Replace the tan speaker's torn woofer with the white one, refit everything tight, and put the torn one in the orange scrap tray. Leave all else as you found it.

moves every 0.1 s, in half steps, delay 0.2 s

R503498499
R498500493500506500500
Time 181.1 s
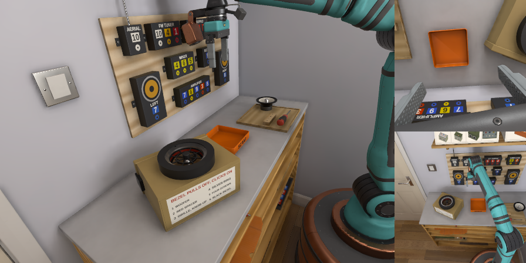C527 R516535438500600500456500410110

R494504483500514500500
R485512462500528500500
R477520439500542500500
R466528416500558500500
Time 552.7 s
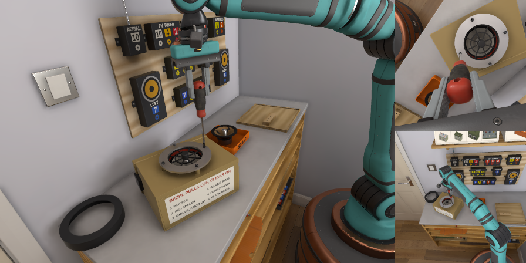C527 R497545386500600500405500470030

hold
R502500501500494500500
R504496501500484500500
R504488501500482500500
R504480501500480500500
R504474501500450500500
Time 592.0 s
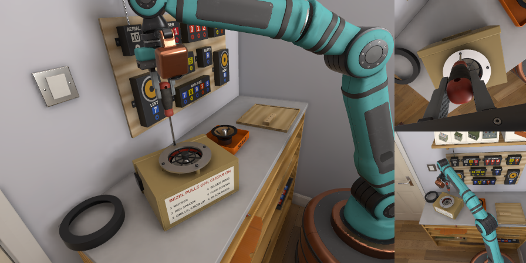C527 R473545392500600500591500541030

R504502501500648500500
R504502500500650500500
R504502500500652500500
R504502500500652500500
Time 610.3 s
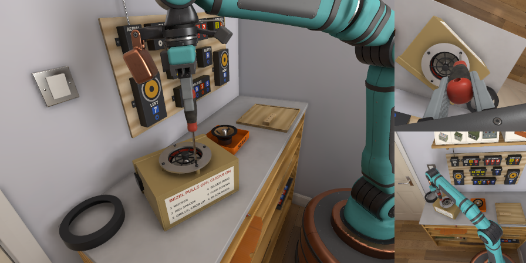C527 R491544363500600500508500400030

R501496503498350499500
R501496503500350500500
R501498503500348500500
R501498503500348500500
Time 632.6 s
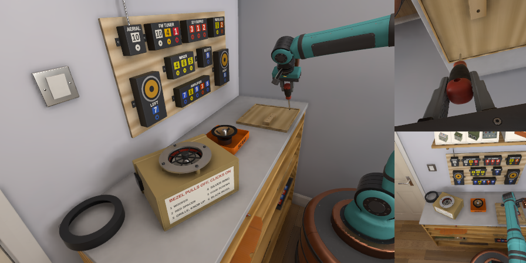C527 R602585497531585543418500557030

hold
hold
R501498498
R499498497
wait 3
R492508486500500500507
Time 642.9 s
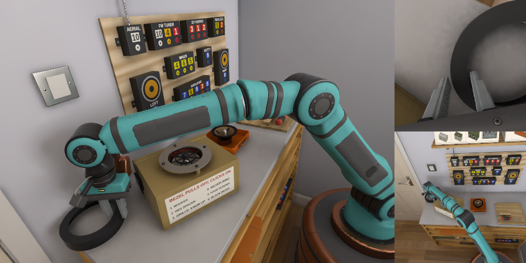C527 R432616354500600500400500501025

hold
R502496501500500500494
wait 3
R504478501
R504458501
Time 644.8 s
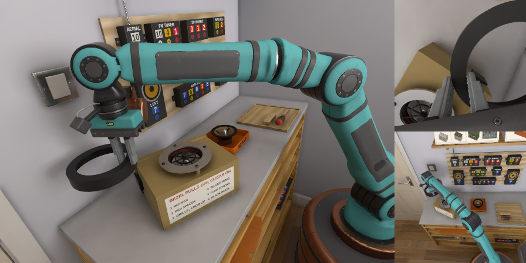C527 R454572358500600500402500522021

R645508529500538500500
R647514530500538500500
R643514530500536500500
R633514528500534500500
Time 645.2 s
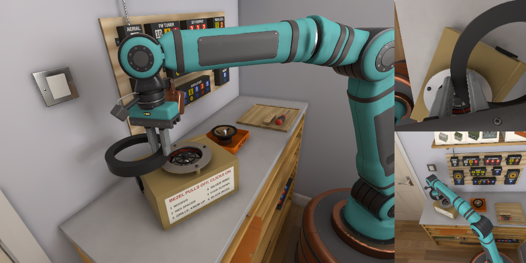C527 R473573362500600500408500539021

R609510523501528498500
R583508518501522498500
R552504510
hold
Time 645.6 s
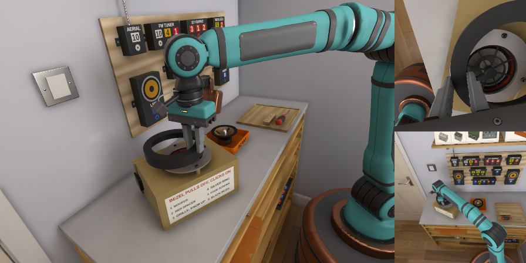C527 R493575366500600499416500555021

hold
hold
hold
R502504501
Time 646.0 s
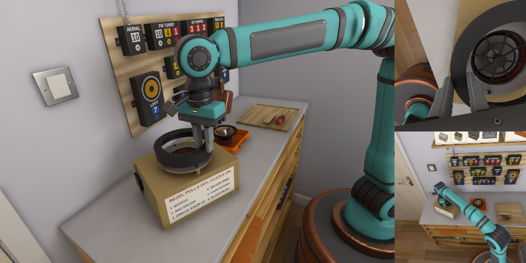C527 R497576367500600500418501558021

R502514501
R501522503
R501526503
R504526501
R504526501
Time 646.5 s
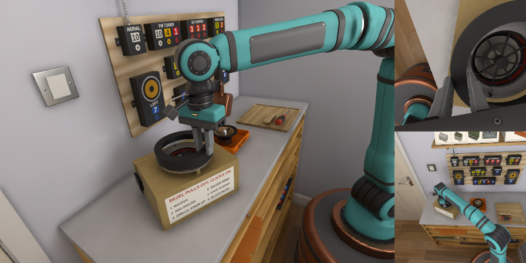C527 R497578367500600500418501558021

R502526501
R502524501
R502516501
hold
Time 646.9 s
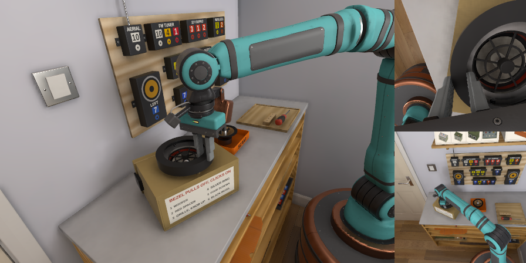C527 R497583367500600500418501558021

hold
hold
R504498501500500500515
hold
hold
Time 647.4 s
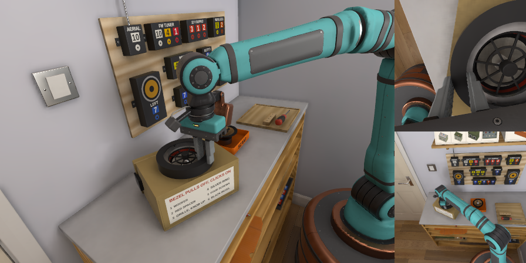C527 R497585367500600500418500558021

hold
hold
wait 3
R502482501
R499466502499500502540
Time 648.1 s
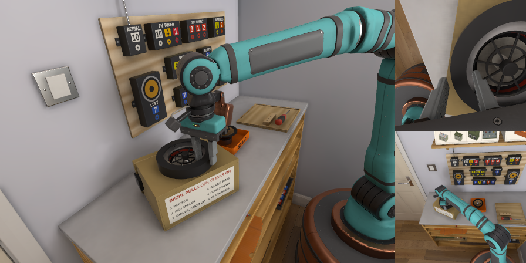C527 R497585367500600500418500558036

R489462511501500503540
R479466522500500500540
R463480535500500500540
R452490546500500500527
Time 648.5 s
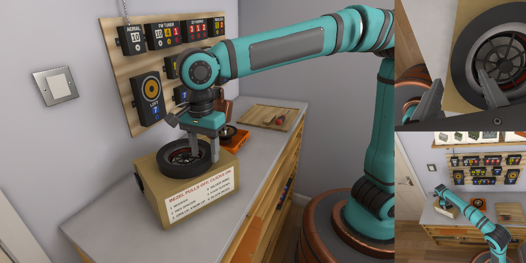C527 R497582368500600500418500558064

R446496550
R449500549
R459508540
R472516528
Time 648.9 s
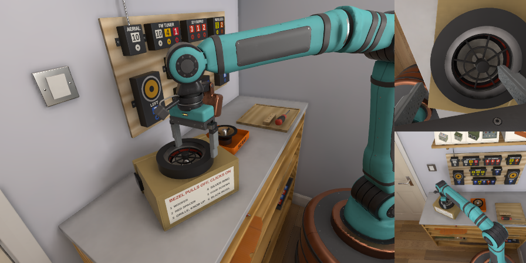C527 R490579374500600500418500558110

R486522514
R495522507
R501522503
R501520503
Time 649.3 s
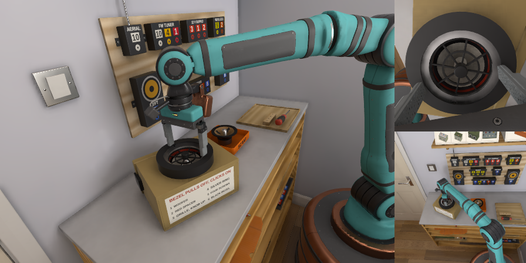C527 R484582378500600500418500558110

R501526503
R501532503
R501534503
hold
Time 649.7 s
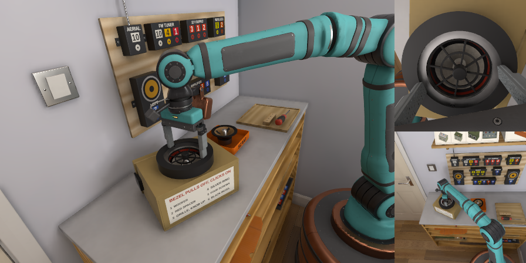C527 R484583379500600499418500558110

hold
hold
hold
R503516503
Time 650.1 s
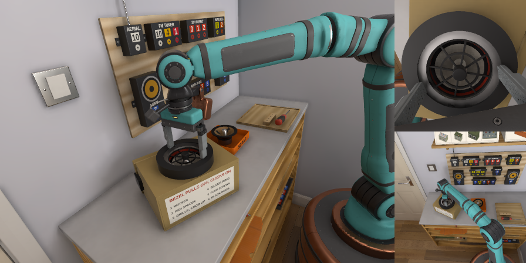C527 R484583379500600499418500558110

R504498501
R502472501
R503446497
R505420487
R510408474
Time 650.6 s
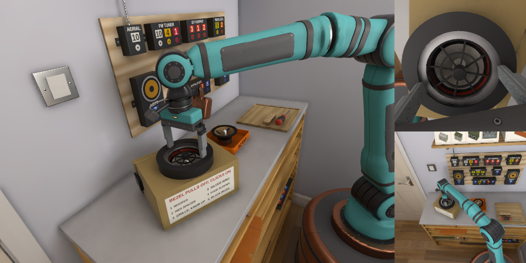C527 R483582379500600500418500558110

R512406464
R510410457
R512422459
R509438467
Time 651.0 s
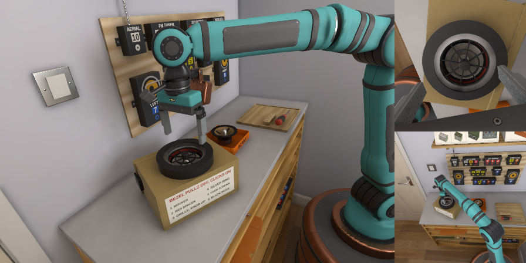C527 R484569375500600500418500558110

R506460479
hold
R504490495
hold
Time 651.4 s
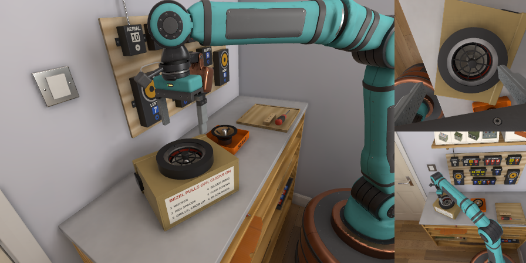C527 R485560370500600500418500558110

hold
hold
hold
hold
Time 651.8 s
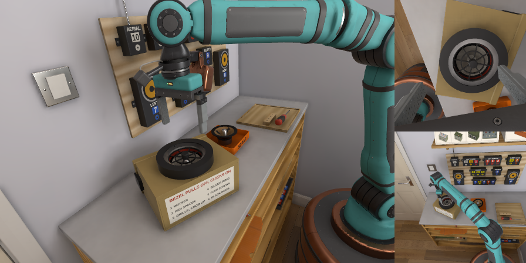C527 R485559369500600500418500558110

hold
hold
hold
hold
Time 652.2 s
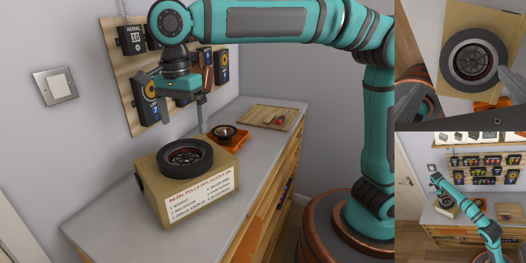C527 R485559369500600500418500558110

hold
hold
hold
hold
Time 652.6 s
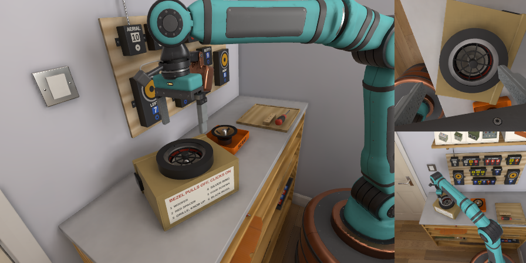C527 R485559369500600500418500558110

done
